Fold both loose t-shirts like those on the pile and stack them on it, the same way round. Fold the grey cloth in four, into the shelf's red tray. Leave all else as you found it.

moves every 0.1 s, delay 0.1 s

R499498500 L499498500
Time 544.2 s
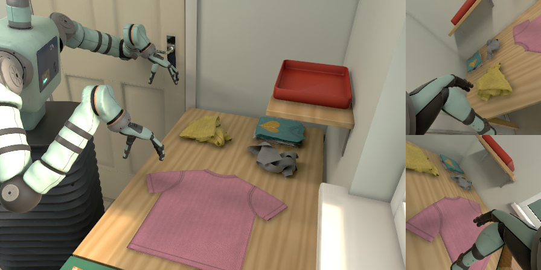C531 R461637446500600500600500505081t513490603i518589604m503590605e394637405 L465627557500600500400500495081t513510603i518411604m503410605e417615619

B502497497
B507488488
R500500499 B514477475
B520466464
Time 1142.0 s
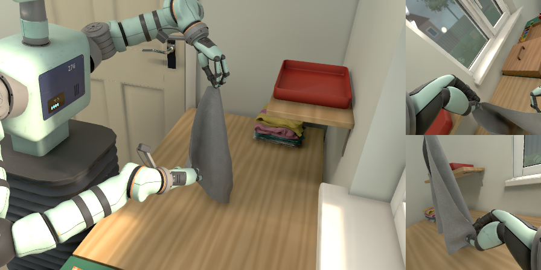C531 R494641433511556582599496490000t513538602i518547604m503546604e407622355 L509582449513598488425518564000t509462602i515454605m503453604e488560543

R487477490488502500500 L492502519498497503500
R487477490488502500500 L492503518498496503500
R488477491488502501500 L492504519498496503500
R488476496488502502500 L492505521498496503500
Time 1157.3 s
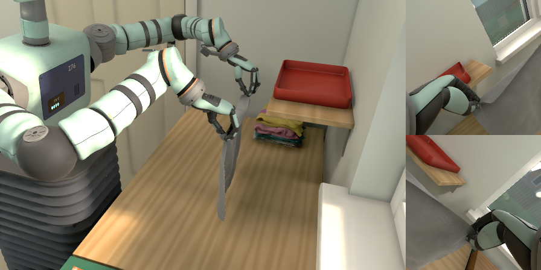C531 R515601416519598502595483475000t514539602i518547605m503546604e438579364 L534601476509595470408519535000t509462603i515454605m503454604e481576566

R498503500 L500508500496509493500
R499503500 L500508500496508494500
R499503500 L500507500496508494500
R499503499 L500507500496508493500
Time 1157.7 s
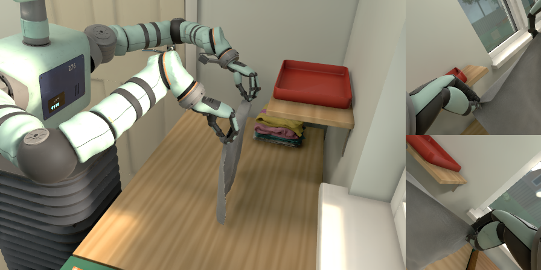C531 R515603417519598502595483475000t514539602i518547605m503546604e438580364 L535605476513592463416530545000t509462603i515454605m503454604e478581570

R498503499 L500508500496508493500
R498503500 L500508499496509494500
R499503500 L500508499496509494500
R499503500 L500508500496508493500
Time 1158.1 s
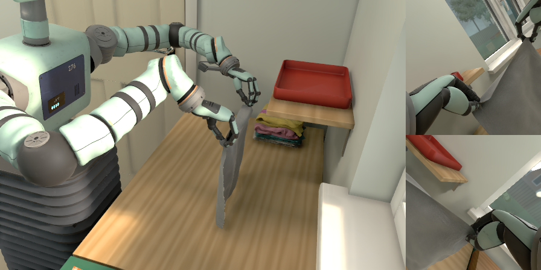C531 R515605416519598502595483475000t514539602i518547605m503546604e437581364 L536609476517588456426541554000t509462603i515454605m503453604e476586573

R499502500 L500507500496508494500
R498501500 L500504499497505497500
hold
L498498499
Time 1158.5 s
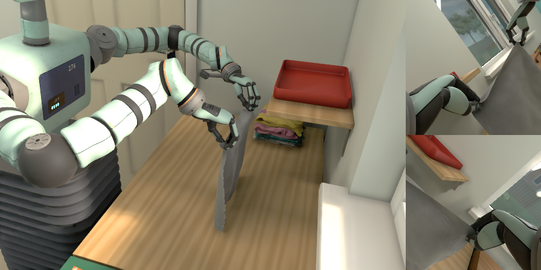C531 R515606417519598502595483475000t514539602i518547605m503546604e437582364 L537612476519584449436550559000t508462603i515454605m503453604e475588574

hold
R499498499
hold
R495502501 L494503501
R488508503 L487512504
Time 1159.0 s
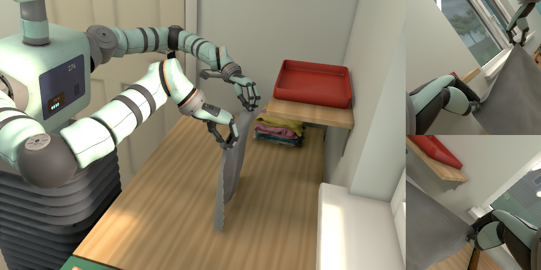C531 R515606416519598502595483475000t514539602i518547605m503546604e437582364 L536612475519584449436550558000t508462603i515454605m503453604e475588574

R482511505 L481514506
R480511506 L478510506501500501500
R479511506 L477508506502500502500
R479512506500500502500 L478508506503499502500
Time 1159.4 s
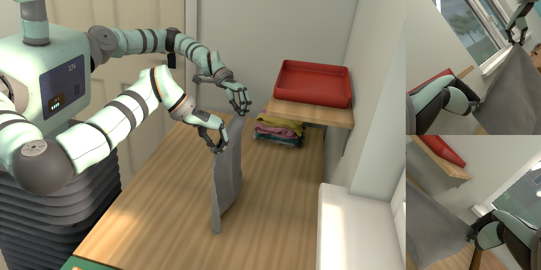C531 R509611418519598502595482475000t514539602i518547605m503546604e435585362 L529618478519584450436549559000t508462603i515454605m503453604e471591578

R480514506501500503500 L478510506504498504500
R481516506501500502500 L478512506504496505500
R482516505501500502500 L479513505504495505500
R483515504501500503500 L481512505505495505500
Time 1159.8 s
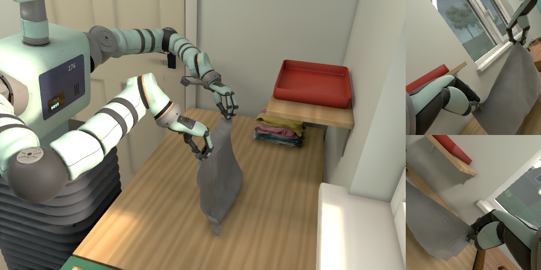C531 R500618421517599503596485475000t514539602i518547605m503546604e433588360 L520623481516588455431543558000t509462603i515454605m503453604e467593582

R484514504500500503500 L483512505505495506500
R484514505500500503500 L484512504504495507500
R484514505501500502500 L484512504505495506500
R485514504501500502500 L483513505505495506500
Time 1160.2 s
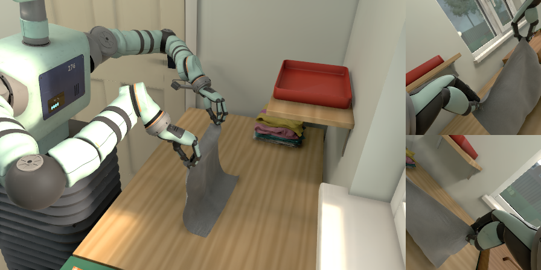C531 R493625423512599504596489475000t514539602i518547605m503546604e432591360 L512629483511592462423532555000t509462603i515454605m503453604e465595583

R488511503 L487509504504497505500
R494504502500500501500 L494503501
L498499500
R499498500
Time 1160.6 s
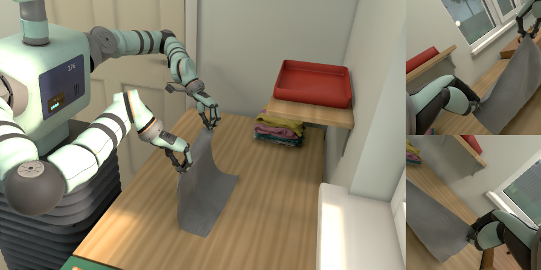C531 R488630425510599504596491475000t514539602i518547605m503546604e432593360 L507634485507594467418524553000t509462603i515454605m503453604e465595583

hold
hold
hold
hold
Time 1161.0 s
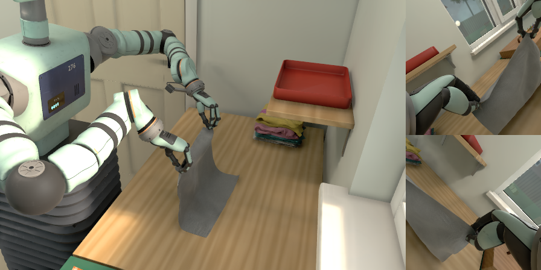C531 R488630425510599504596491475000t514539602i518547605m503546604e432593360 L507634485507594467419524553000t509462603i515454605m503453604e465595583

hold
L499499500500499500500
hold
R494504501500501501500 L495504500501499502500
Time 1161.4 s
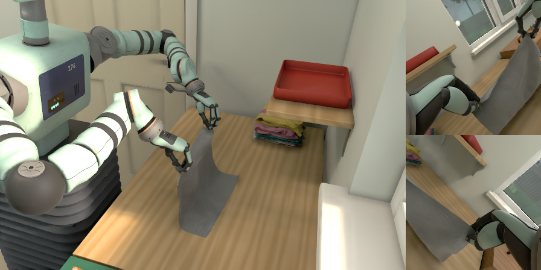C531 R488630425510599504596491475000t514539602i518547605m503546604e432593360 L507634485507594467418524552000t509462603i515454605m503453604e465595583

R486512503501502502500 L490513501503496505500
R481518504501503503500 L487518503505495507500
R480519504501504503500 L486519503505495508500
R483517504501503503500 L489518502504495507500
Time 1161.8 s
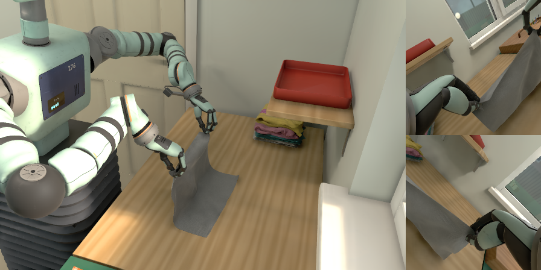C531 R483636426507600505596494472000t514539602i518547605m503546604e431596360 L504639486502596471414516549000t509462603i515454605m503453604e465598582

R486514504501502503500 L493516501504496506500
R488512503501502502500 L495514501504498506500
R490512502501503502500 L496513501503498506500
R498511499501503504500 L502511497504498506500
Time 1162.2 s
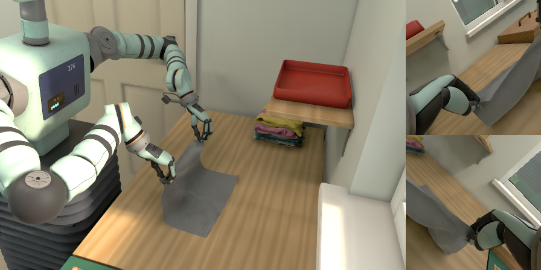C531 R477643428504600506595498468000t514539602i518547605m503546604e431600361 L500648487493597477411504545000t509462603i515454605m503453604e466601580

R511509494502502505500 L511509493505499505500
R519508491502502506500 L517507492504500505500
R521507490503502506500 L519506491504500506500
R520507491503502506500 L517507491505500506500
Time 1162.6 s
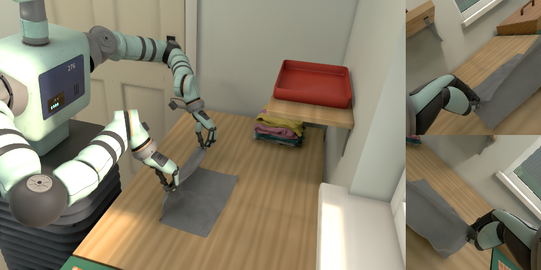C531 R481648426496600508593506465000t514539602i518547605m503546604e431602361 L505653485485597482410494543000t509462603i515454605m503453605e471603575

R518510491502501506500 L516508492505500505500
R518510491503500506500 L515508493504500505500
R518510492503500506500 L514508493504500504500
R516512493502500505500 L513509493504501504500
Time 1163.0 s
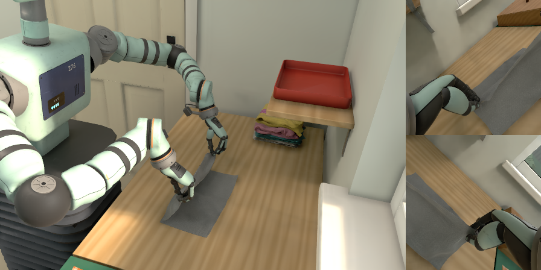C531 R490653422486598513591518464000t514539602i518547605m503546603e432603363 L512657481475596489411482542000t509462602i515454605m503453605e476605566

R513514493502500505500 L512511494504501505500
R512515494503500505500 L511512495505500505500
R512515494503500505500 L510512495504500504500
R511515495502500505500 L508512495504500504500
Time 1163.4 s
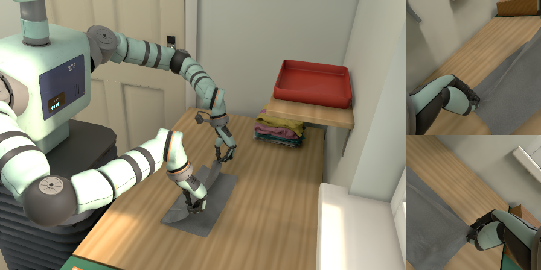C531 R496660419477596517589527465000t514539602i518547605m503546603e433606366 L518662479468595495413472542000t509462602i515454605m503453605e480607558

R508516496502500505500 L506513497504500504500
R506516497502500504500 L505513497503500504500
R506516497502500504500 L505513497503501504500
R505515497502500504500 L504512498503501503500
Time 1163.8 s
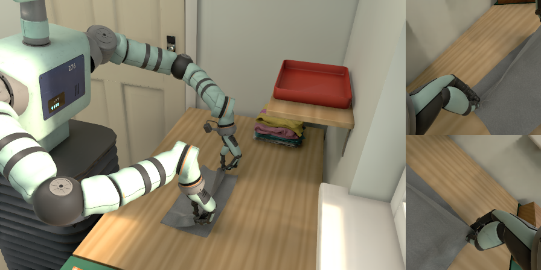C531 R501667418469593520587536466000t514539602i518547605m503546603e435609370 L521669477461592501416464540000t509462602i515454605m503453605e482609551

R503512499501500503500 L502510498503500502500
R501510499501500503500 L501508499503500502500
R501510499501500503500 L501508499502500502500
R500507499 L501505500501500502500
